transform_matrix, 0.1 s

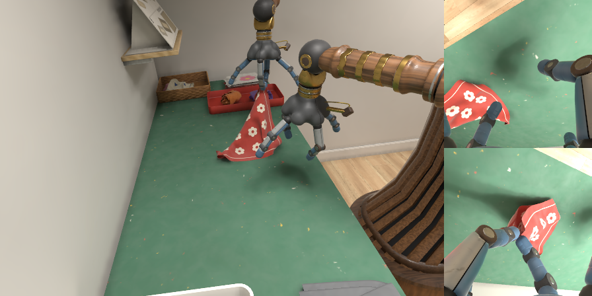R 662 -217 207, 6 13 -99, 41 90 14, 0, tips 0 -10 179, 141 0 160, -1 9 176, -140 0 160. L 625 159 150, 6 -16 -98, -33 93 -17, 90, tips 0 55 179, 139 0 161, 0 -55 179, -140 0 160. Base. Camera 867 926 644, 0 -85 -52, -99 7 -10
right matrix: -0.911 0.408 0.057 0.662 0.412 0.902 0.128 -0.217 0.001 0.140 -0.990 0.207; gripper: 0.000; thumb: 0.000 -0.010 0.179; index: 0.141 0.000 0.160; middle: -0.001 0.009 0.176; ring: -0.140 0.000 0.160
left matrix: -0.943 -0.326 0.064 0.625 -0.332 0.929 -0.161 0.159 -0.007 -0.173 -0.985 0.150; gripper: 0.090; thumb: 0.000 0.055 0.179; index: 0.139 0.000 0.161; middle: 0.000 -0.055 0.179; ring: -0.140 0.000 0.160
base: 0.000 0.000 0.000

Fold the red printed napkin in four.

right matrix: -0.911 0.408 0.058 0.660 0.412 0.902 0.128 -0.228 0.000 0.140 -0.990 0.195; thumb: 0.000 -0.006 0.176; middle: 0.000 -0.001 0.171
left matrix: -0.943 -0.327 0.063 0.625 -0.333 0.929 -0.163 0.159 -0.005 -0.174 -0.985 0.150; index: 0.140 0.000 0.160; middle: 0.000 -0.054 0.179
